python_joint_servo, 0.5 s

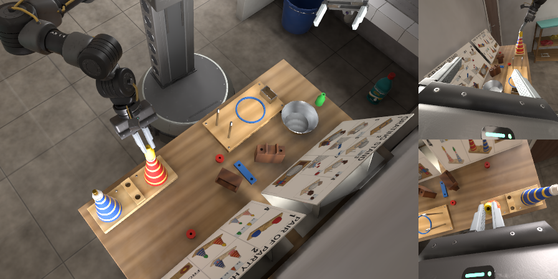R joints 122 66 -113 107 -69 -6 -51, 566 -467 244, 50 0 -87, 2 -100 1, 15. L joints 45 47 -15 112 -56 11 -132, 572 202 337, 44 -89 -14, -83 -34 -43, 110. Torso joints 708. Camera 1007 -595 1190, -34 27 -90, 57 82 3
right.servo_j([2.121, 1.158, -1.966, 1.874, -1.208, -0.096, -0.895])
right.gripper.move(0.015)
left.servo_j([0.791, 0.820, -0.270, 1.950, -0.979, 0.183, -2.304])
left.gripper.move(0.110)
torso.move(0.708)

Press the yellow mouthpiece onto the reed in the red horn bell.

right.servo_j([2.114, 1.160, -2.010, 1.877, -1.164, -0.113, -0.898])
right.gripper.move(0.000)
left.servo_j([0.793, 0.818, -0.273, 1.947, -0.980, 0.182, -2.306])
